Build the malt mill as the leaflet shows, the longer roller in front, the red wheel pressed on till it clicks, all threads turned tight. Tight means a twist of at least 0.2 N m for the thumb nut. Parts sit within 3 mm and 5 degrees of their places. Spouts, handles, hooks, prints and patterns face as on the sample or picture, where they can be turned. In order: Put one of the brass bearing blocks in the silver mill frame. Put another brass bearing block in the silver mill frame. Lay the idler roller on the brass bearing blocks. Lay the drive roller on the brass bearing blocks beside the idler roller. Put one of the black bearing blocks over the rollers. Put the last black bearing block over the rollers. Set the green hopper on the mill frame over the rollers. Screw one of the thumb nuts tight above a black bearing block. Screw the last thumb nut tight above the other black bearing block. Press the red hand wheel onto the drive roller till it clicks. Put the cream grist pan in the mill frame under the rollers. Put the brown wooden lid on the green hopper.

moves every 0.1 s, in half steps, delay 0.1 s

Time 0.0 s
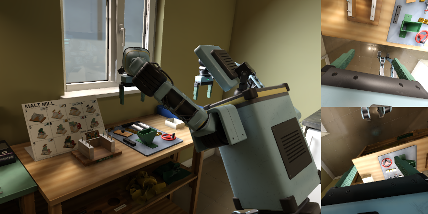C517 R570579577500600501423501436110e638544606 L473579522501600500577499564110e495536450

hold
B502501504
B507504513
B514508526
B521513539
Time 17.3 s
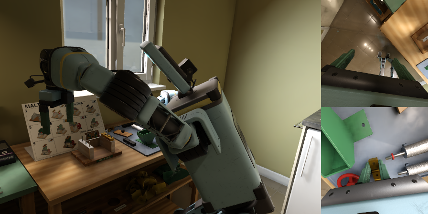C517 R499651608500600500438500578024e571586634 L422579430501600501524499597110e483536384

R490426494500510500500
R480422484500518498500
R460430468500526498500e444468501 Le500500500
R442442453500532500500e422456497
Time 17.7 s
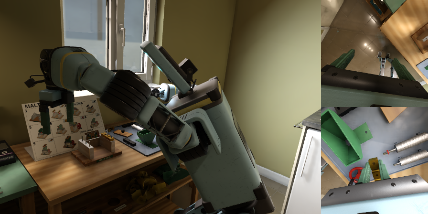C517 R496635605500600500446500584024e569584634 L422578430500600501524499597110e483536384

R433452443500534500500
R427462437500534500500
R425470435500534500500
R425474433500532500500
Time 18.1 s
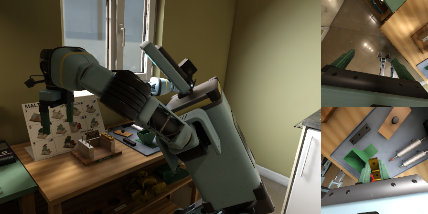C517 R481625593500600500469500595024e550575632 L422579430501600501524499597110e483536384

R423478433500532500500
R423480433500532500500e408468457
R421484435500530500500e411468449
R423484435500530500500
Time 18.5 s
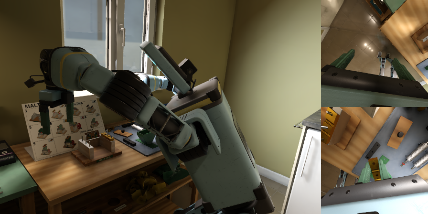C517 R463621578500600500493500600024e528568624 L422579430501600501524499597110e483536384

R423486433500530500500
R423488433500530502500
R423492433502532502500
R423492435502532500500
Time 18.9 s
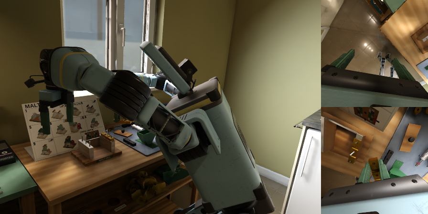C517 R446618563500600500517500599024e510564611 L422579430501600501524499597110e483536384

R423494435500530500500
R421496433500532500500e441496413
R421496433500534502500e443498405
R421498435500534502500e447508399
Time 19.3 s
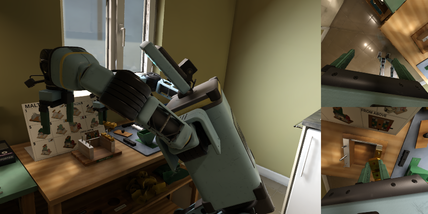C517 R429617548500600500541500591024e495563593 L422578430500600501524499597110e483536384

R425504439500534500500e453518394
R431504443500534500500
R446508455500532502500
R462512470502528502500
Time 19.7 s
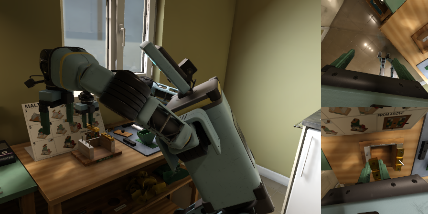C517 R413618534501600500563500577024e484566569 L422579430501600501524499597110e483536384

R480520486500518500500
R492524496500508500500
R498514504
R500504502
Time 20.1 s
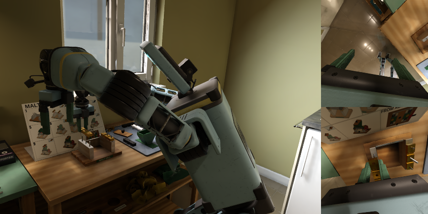C517 R409623531500600500572500569024e481571558 L422579430501600501524499597110e483536384

hold
hold
R502498500
hold
hold
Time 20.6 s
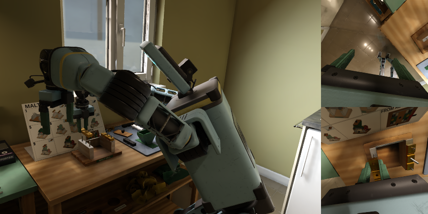C517 R409623532500600500572500570024e481571559 L422579430501600501524499597110e483536384

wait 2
R500506500
R502514498
R502522498
R500524500
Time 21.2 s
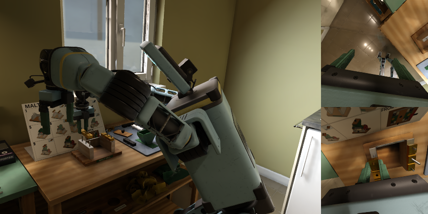C517 R409625531500600500572500570024e481572559 L422579430501600501524499597110e483536384

R500526500
R502526500
R502524500
R500524498
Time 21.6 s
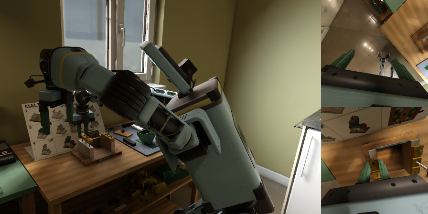C517 R409631531500600500572500570024e481575560 L422579430501600501524499597110e483536384

R500526498
R500524500
R500514500
hold
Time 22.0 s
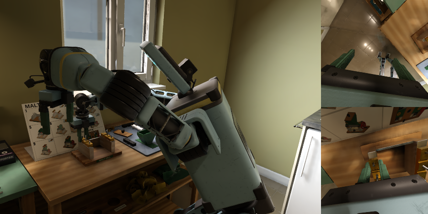C517 R409637531500600500572500569024e480578560 L422579430501600501524499597110e483536384

hold
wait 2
R500500500500500500510
hold
hold
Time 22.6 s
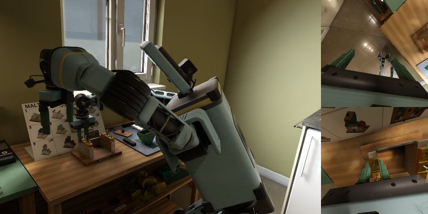C517 R409637531500600500572500570026e480578560 L422579430501600501524499597110e483536384

hold
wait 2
R500478500
R502452502500502500500
R508438512500510500500
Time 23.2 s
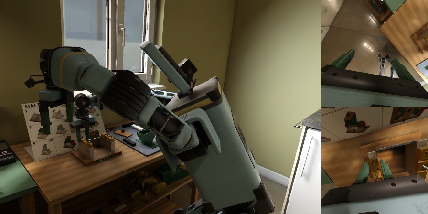C517 R409635531500600500572500570034e480577560 L422579430501600501524499597110e483536384

R518440526500520500540
R533456548500530500540
R547476568500534500540
R555492581498534500540
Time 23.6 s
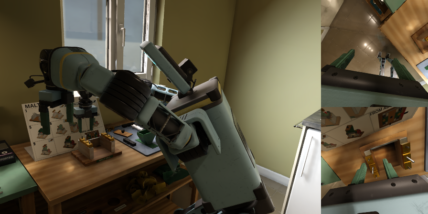C517 R413623537500600501581500559055e483569569 L422579429501600501524499597110e483536384

R557500585498532498540e547478598
R557504585500532498500
R557506583500530498500
R559508585500528498500
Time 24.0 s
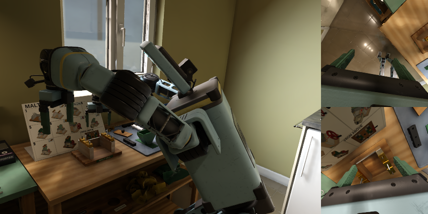C517 R426622555500600500593500536109e494564592 L422579430501600501524499597110e483536384

R557510585500528500500
R557512583500528500500
R557514585500528498500
R557514585500528498500e567502557
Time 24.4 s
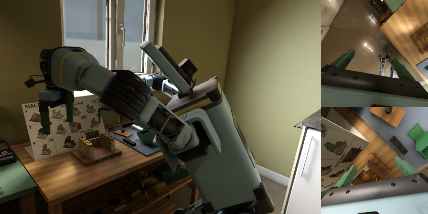C517 R439625574499600500599501515109e507564609 L422579430501600501524499597110e483536384

R557516583500528500500
R559518583500528500500
R557518585500528498500
R557518585500526498500
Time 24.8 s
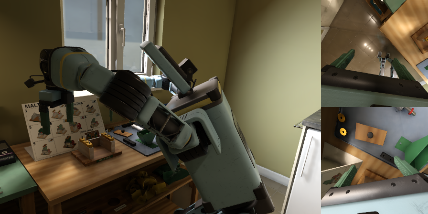C517 R451628592499600500600501493109e523566621 L422579430501600501524499597110e483536384

R557520583500526500500
R557520583500528500500e570516529
R557520583502530498500
R557522583502530498500
